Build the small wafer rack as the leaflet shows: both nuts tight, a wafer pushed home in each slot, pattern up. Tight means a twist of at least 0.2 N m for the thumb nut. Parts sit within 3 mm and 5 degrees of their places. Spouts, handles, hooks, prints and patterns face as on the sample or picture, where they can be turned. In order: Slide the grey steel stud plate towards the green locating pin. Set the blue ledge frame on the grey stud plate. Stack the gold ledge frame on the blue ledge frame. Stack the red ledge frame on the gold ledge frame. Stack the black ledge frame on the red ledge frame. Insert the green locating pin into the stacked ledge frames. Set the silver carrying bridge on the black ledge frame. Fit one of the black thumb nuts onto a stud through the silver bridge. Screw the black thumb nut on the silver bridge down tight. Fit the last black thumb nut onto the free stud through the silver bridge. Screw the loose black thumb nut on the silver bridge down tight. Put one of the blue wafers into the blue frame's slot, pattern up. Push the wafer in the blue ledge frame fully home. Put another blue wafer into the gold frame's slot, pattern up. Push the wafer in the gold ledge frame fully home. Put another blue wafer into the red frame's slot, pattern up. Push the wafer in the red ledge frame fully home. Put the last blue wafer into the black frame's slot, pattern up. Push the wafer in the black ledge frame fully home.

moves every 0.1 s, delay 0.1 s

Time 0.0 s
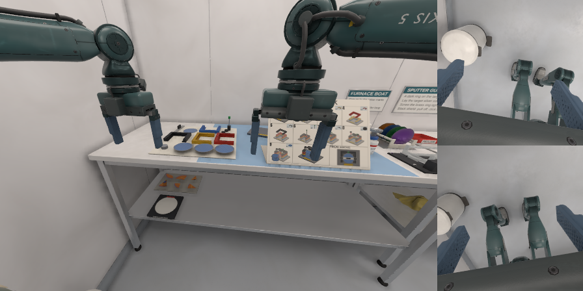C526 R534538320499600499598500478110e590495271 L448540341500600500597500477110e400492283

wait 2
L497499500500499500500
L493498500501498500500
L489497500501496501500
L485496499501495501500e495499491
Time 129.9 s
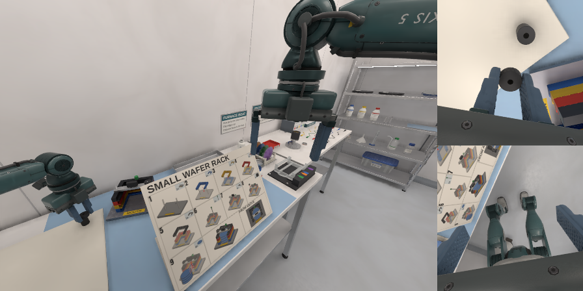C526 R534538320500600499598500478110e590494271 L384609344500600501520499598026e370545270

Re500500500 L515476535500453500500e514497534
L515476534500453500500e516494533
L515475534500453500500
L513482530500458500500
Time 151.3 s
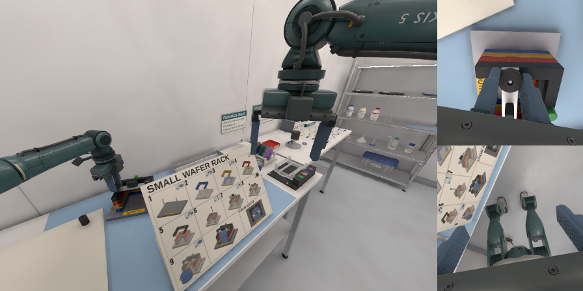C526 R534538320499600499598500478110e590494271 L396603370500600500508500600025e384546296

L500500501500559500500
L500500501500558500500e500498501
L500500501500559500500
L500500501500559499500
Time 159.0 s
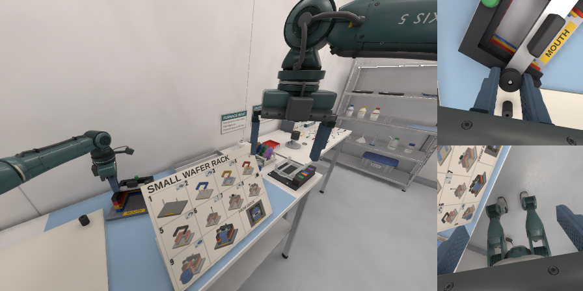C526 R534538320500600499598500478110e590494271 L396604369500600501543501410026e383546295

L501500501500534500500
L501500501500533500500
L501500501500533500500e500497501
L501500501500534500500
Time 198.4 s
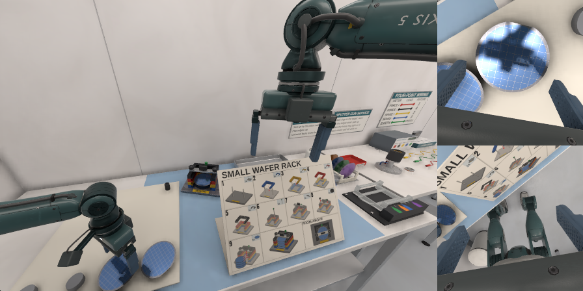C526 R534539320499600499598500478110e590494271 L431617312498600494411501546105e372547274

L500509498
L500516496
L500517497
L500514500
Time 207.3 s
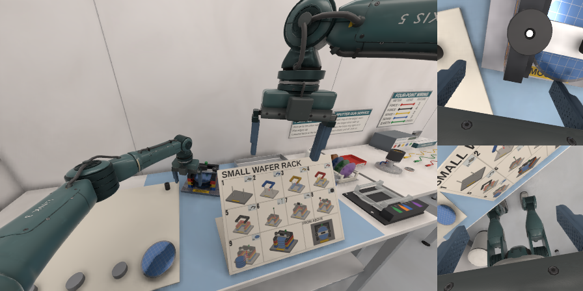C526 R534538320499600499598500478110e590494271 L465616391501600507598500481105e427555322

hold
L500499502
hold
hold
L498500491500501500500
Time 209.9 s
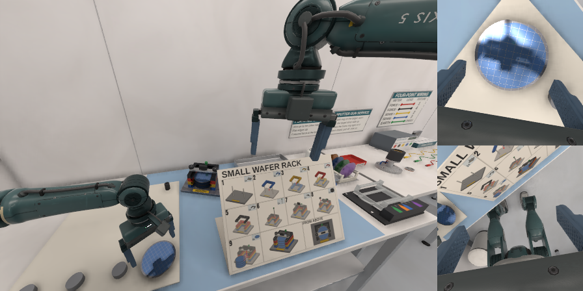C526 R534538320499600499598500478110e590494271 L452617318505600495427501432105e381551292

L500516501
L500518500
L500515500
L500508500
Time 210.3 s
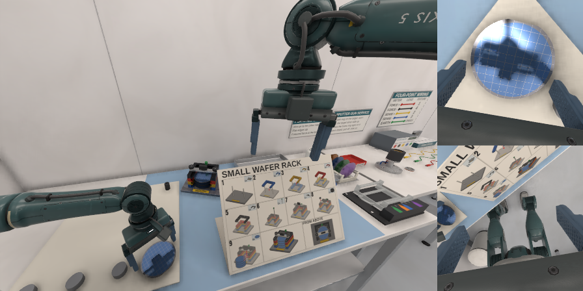C526 R534538320499600499598500478110e590494270 L452623319505600495427501432105e382553292

hold
hold
L500500500500500500497
hold
L500500500500500500497
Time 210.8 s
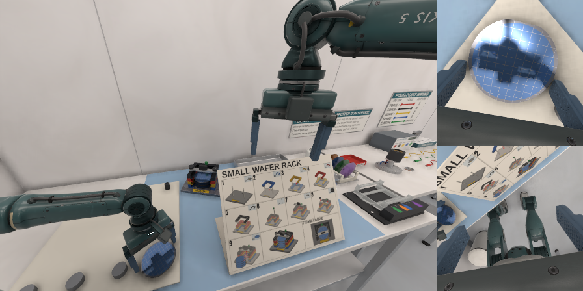C526 R534538320499600499598500478110e590494271 L452624319505600495427501432102e382554292

hold
L500500500500500500497
hold
L500498501500500500497
L501491503500497500497
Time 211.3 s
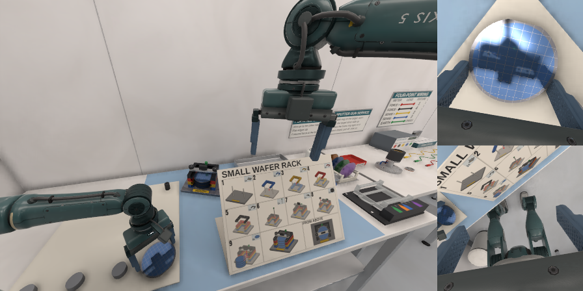C526 R534538320499600499598500478110e590494271 L452624319505600495427500432098e382554292

L503483508500491500497
L509484519500477501500
L514489531501464502497
L517491537501457502500e520500524
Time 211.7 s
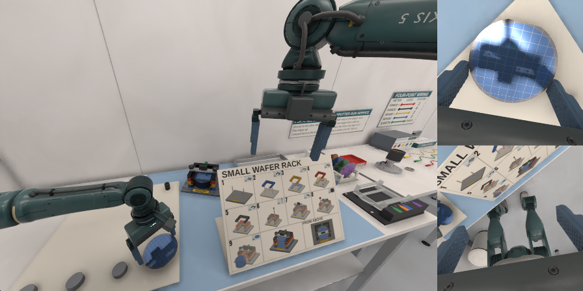C526 R534538320500600499598500478110e590494271 L455618325505600497446500416098e385553297

L518490539501455502500e521499524
L517490539501454501500e523500523
L517491540501453500500e524499522
L518491540501453500500e525500521
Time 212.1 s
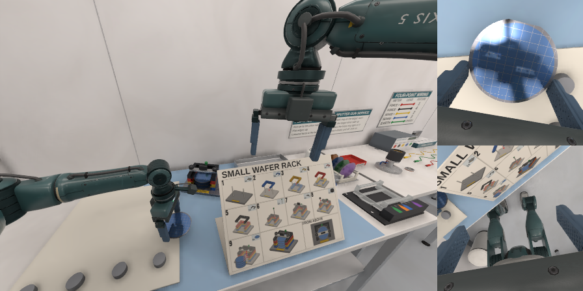C526 R534538320500600499598500478110e590494271 L462614341504600501510500401098e396553307

L518491539502453500500e527501520
L518491539502453499500e527501518
L517491539502454498500e529499518
L516491538502456498500e527498515
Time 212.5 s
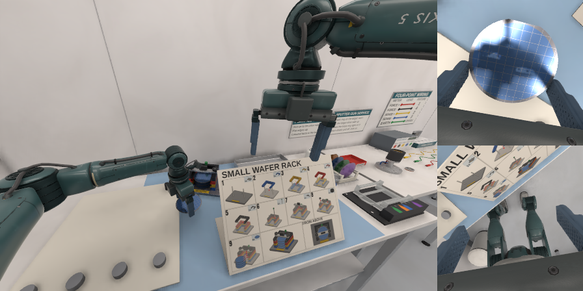C526 R534538320500600499598500478110e590494271 L469611356503600504566501425098e405554314

L515492535502459498500
L512499526502469498500
L507505516502481499500
L503505507501491500500
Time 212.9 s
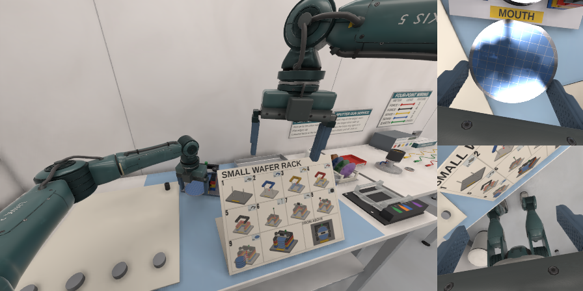C526 R534538320500600499598500478110e590494271 L476609372502600508597499477098e417554320

hold
hold
hold
L502501510
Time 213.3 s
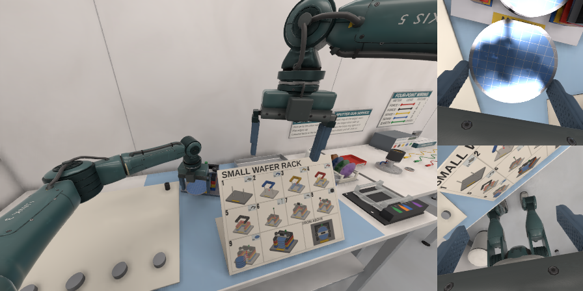C526 R534538320499600499598500478110e590494271 L477610373502600509598500482098e418554320

L503502520
L504502523
L504501522
L503501519
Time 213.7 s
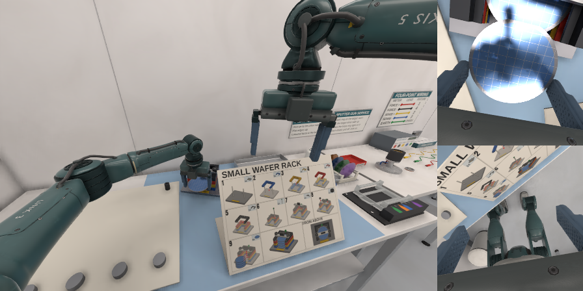C526 R534538320499600499598500478110e590494270 L478611379502600509598500482098e424554322

L503501517
L503500515
L502500513
L501500507
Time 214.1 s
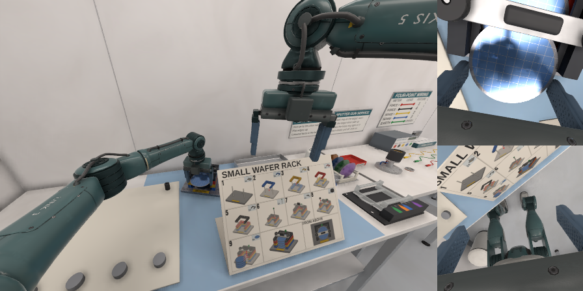C526 R534538320500600499598500478110e590494271 L479611388502600508598500482098e433554324

hold
hold
L500499501500500499507
hold
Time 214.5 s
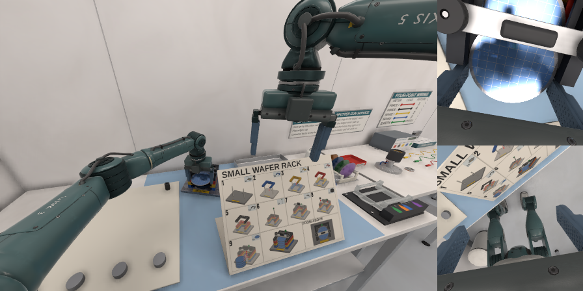C526 R534538320499600499598500478110e590494271 L480611389502600508598499482101e434554324

L500500501
hold
L500500499
L498500490
L494500480499500501500e477498495
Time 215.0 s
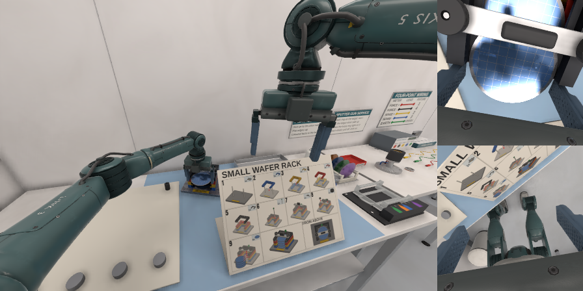C526 R534538320499600499598500478110e590494271 L480611389503600508598499482105e434554324

L485500476
L477500479
L471501485
L471500493
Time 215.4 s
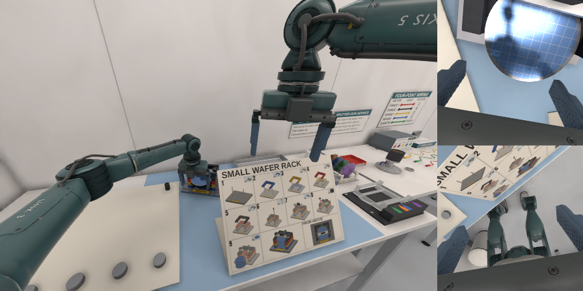C526 R534539320499600499598500478110e590494271 L472611379502600508598500482105e418554320

L478500502
L486500509
L494500513
L500500515
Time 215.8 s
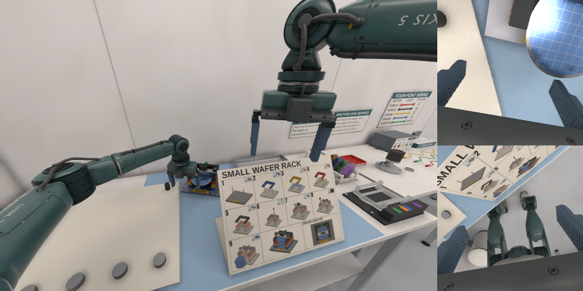C526 R534539320499600499598500478110e590494271 L464611380502600507598499482105e415554319

L503499517
L504499518
L503499516
L502500513
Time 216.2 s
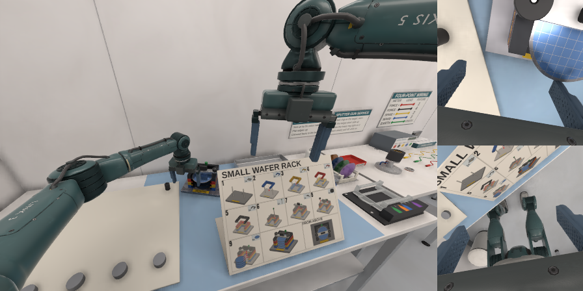C526 R534539320500600499598500478110e590494271 L465611387502600507598499481105e423554321

L502500510
L501500508
L501500505
hold
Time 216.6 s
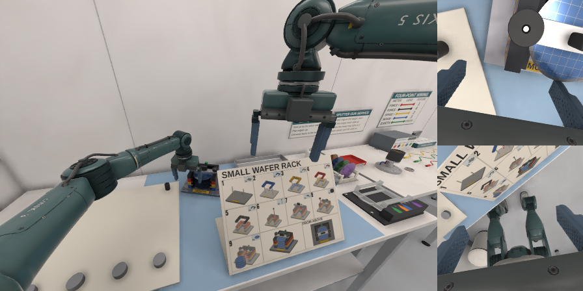C526 R534539320500600499598500478110e590494271 L465611391502600507598499481105e426554323

hold
L499499492
L498496483500500500500
L500483480e479491494
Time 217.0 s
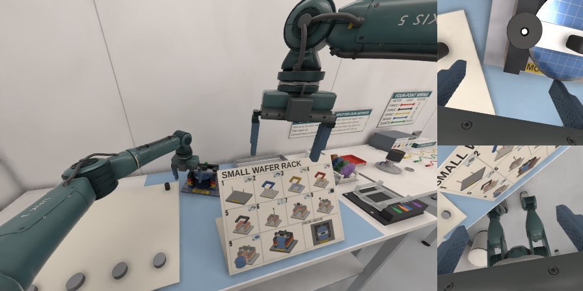C526 R534539320499600499598500478110e590494271 L465610390502600507598500481105e425554322

L505469482e486484497
L509459485
L510458487
L508464490
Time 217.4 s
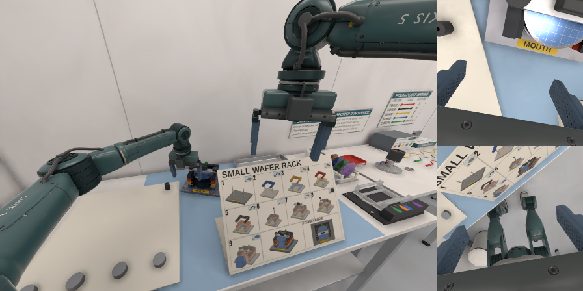C526 R534538320499600499598500478110e590494271 L467596381502600508598500481105e418546320

L505474492
L503487496
L501496499
hold
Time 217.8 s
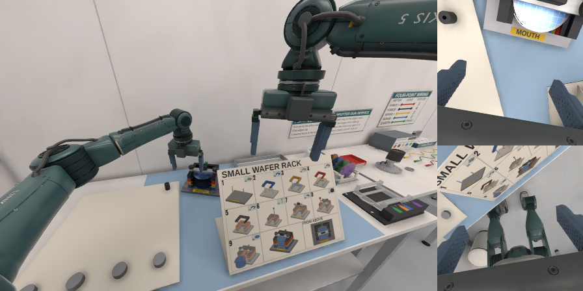C526 R534538320499600499598500478110e590494271 L469587379502600507598500481105e418544321

L500500500
hold
hold
hold
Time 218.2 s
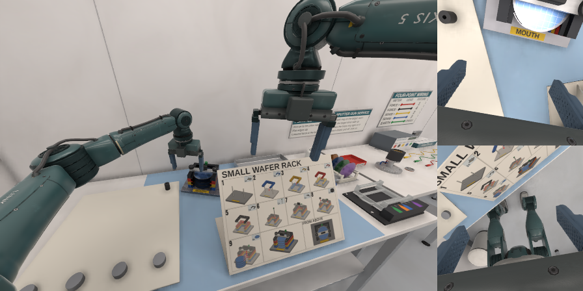C526 R534538320499600499598500478110e590494271 L469587379502600507598499481105e418544321

hold
hold
hold
hold
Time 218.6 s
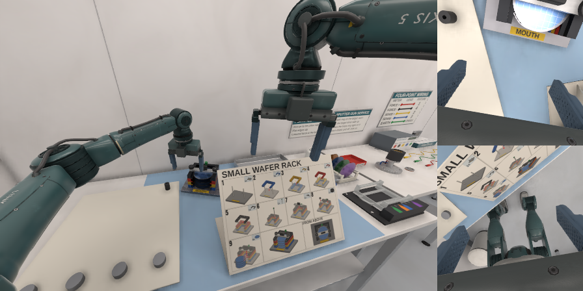C526 R534538320499600499598500478110e590494271 L469587379502600507598499481105e418544320

done
